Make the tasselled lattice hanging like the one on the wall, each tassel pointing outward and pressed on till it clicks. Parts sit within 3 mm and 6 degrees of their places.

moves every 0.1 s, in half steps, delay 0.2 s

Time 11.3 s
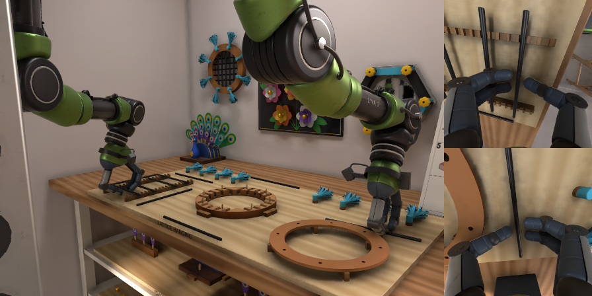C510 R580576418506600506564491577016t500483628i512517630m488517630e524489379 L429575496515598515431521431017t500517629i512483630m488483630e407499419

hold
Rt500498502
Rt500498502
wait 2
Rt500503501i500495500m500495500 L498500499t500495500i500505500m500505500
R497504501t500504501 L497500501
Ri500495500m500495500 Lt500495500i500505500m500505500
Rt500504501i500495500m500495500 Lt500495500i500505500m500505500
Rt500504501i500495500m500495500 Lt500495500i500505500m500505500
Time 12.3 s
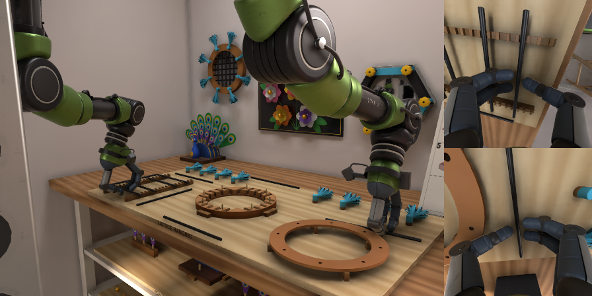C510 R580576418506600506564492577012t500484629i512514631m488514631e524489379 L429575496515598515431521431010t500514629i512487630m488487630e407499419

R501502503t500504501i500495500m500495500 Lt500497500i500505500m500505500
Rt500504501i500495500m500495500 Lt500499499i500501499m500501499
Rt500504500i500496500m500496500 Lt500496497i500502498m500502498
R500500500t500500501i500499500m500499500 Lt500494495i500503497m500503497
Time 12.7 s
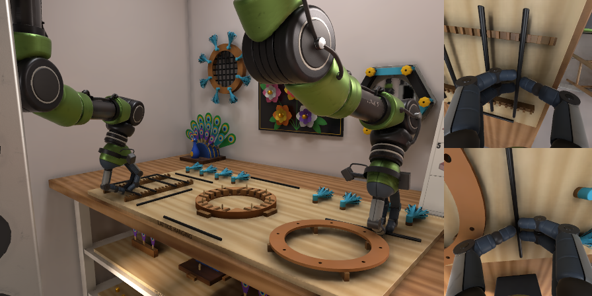C510 R579576418506600506564492577002t500489629i512508631m488508631e524489379 L429575496515598515431521431003t500510630i512490631m488490631e407499419

Rt500503498i500498498m500498498 L498498499
Lt500494497i500504498m500504498
Rt500504498i500497498m500497498 L498496499
R498498499 L499494497
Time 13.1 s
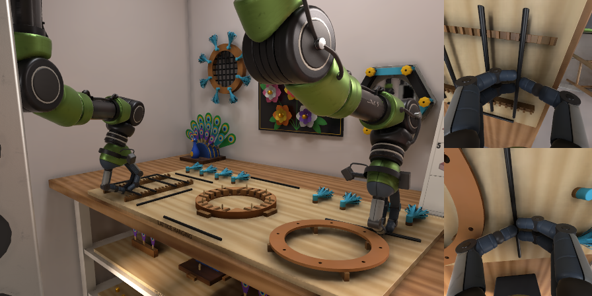C510 R580576418506600506564491577000t500490629i512506631m488506631e524489379 L429575496515598515431521431002t500509628i512490630m488490630e407499419

L499492497
R498496499 L500488500
Ri500496498m500496498 L500484500
L500480500
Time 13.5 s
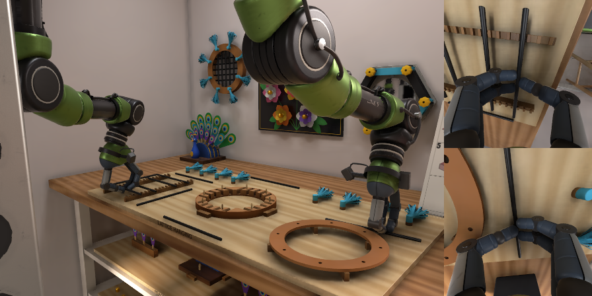C510 R580576419506600507564491577000t500492628i512506631m488506631e523489379 L429574496515598515431521431002t500509629i512490630m488490630e407499419

Rt500504498i500496498m500496498 L498480499
R498496499 L498484499
Rt500505497i500495498m500495498
R498490499
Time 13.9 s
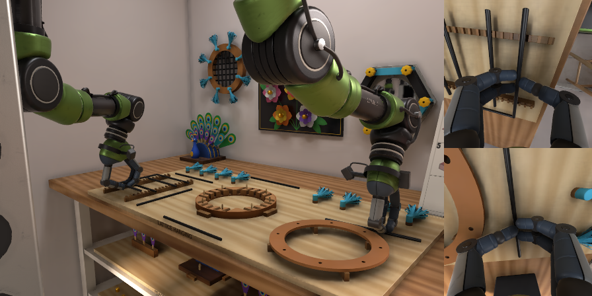C510 R580576419506600507564491577000t500491629i512506630m488506630e523489379 L429572496515598515431521431002t500509629i512490630m488490630e407499419

R499486497503500499500t500506496i500495497m500494497
R499482497t500507495i500494496m500494496
R499480497504500498500
R498484499t500508495i500493496m500493496
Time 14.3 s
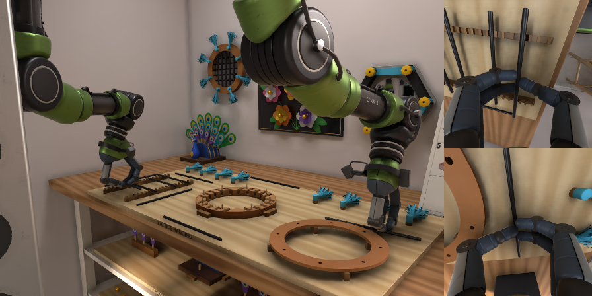C510 R580575419506600507564491577000t500491629i512505631m488505631e523489378 L429571496515598515431521431002t500509629i512490630m488490630e407499419

hold
Rt500510494m500493495
hold
R498498499t500510493i500492495m500492495
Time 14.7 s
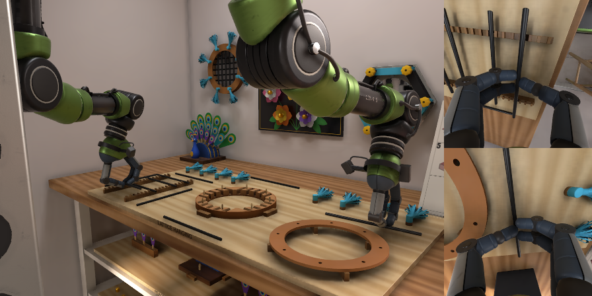C510 R580572418507599508564489576000t500491629i512505631m488505631e521490377 L429571496515598515431521431002t500509629i512490630m488490630e407499419

hold
Rt500511492i500491494m500491494
hold
Rt500512492i500490494m500490494 L498498496
hold
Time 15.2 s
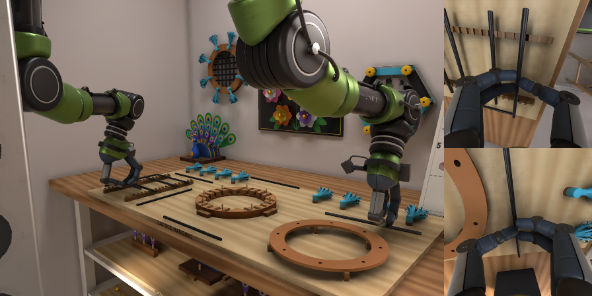C510 R580572419507599508564489576000t500491629i512505631m488505631e521491377 L429571496515598515431521431002t500509629i512490630m488490630e407499419

Rt500513490m500489493
hold
Rt500514490i500489493
hold
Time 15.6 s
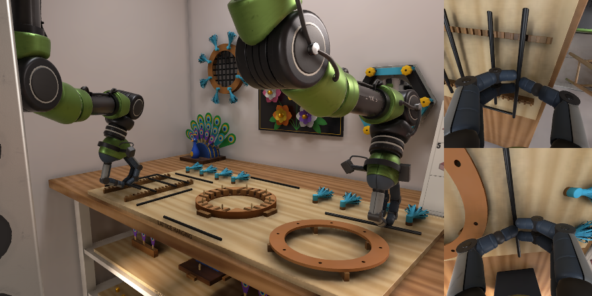C510 R580572419507599508564489576000t500491629i512505631m488505631e521491377 L429571496515598515431521431002t500509629i512490630m488490630e406499418

Rt500515489i500488492m500488492
L500496500
Rt500516488i500487492m500487492 L500488500
L504480498498506499500
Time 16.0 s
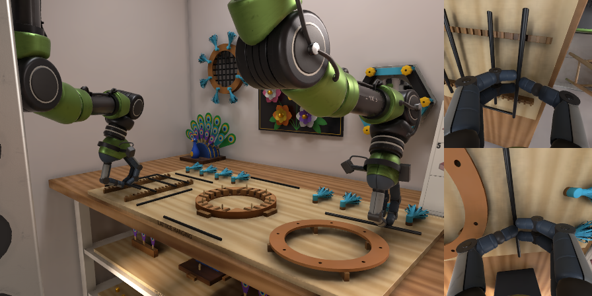C510 R580572419507599508564489576000t500491629i512505630m488505631e521491377 L429570496515598515431521431002t500509629i512490630m488490630e406499418

L510472494498516499500
L521474487500530500500
L534482480501548498500
L550492473501566498500
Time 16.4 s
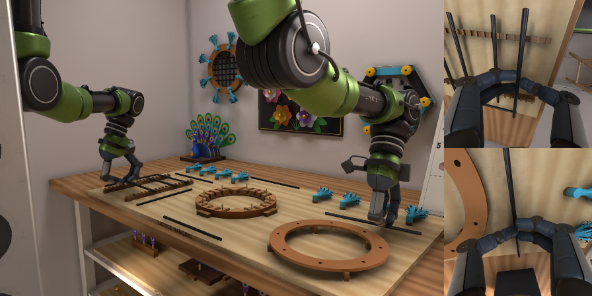C510 R580572419507599508564489576000t500491629i512505631m488505631e521491377 L430568496515598514429521433002t500509629i512490630m488490630e406499418

L560496467501582498500
L569498463501592498500
L575498462499598497500
L577500461499602497500
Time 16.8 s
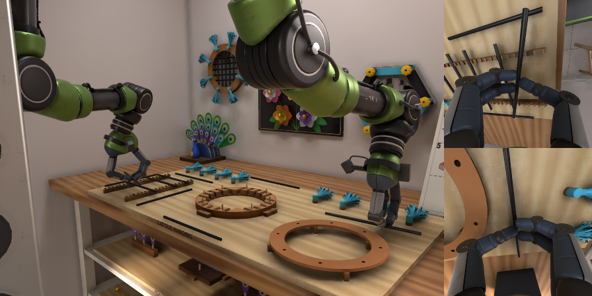C510 R580572419507599508564489576000t500491629i512505631m488505631e521491377 L437566492520598509412522459002t500509629i512490630m488490630e404499417

L577500461499604497500
L577500461499604497500
L580498460499602497500
L580498460499602497500
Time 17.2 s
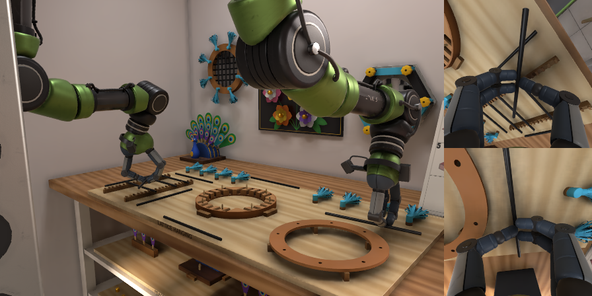C510 R580572419507599508564489576000t500491629i512505631m488505631e521490377 L449566486522597497403522512002t500509629i512490630m488490630e401498418

L580498460499602497500
L578500459499602497500
L578500459499602497500
L580500460498602499500
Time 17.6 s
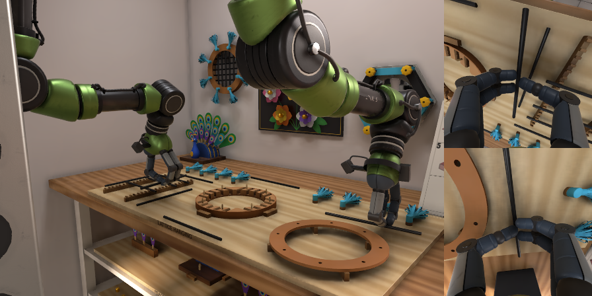C510 R580572419507599508564489576000t500491629i512505631m488505631e521490377 L462566479517597484425523562002t500509629i512490630m488490630e400499421

L580498460498602499500
L580498460497602498500
L581498459497602498500
L579498458498602499500
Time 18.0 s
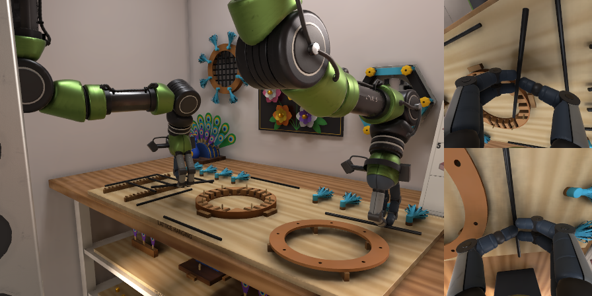C510 R580572419507599508564489576000t500491629i512505631m488505631e521491377 L475566473506597477471524593002t500509629i512490630m488490630e403499426

L581498459498602499500
L575498462498596499500
L566498464498586499500
L553500471498570499500
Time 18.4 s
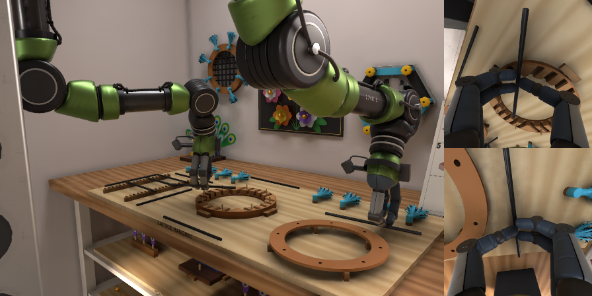C510 R580572419507599508564489576000t500491629i512505631m488505631e521491377 L488566466492597476526526593002t500509629i512490630m488490630e409500429

L540504479498552499500
L524508486500532500500
L511510493500518500500
R498498499 L504510498
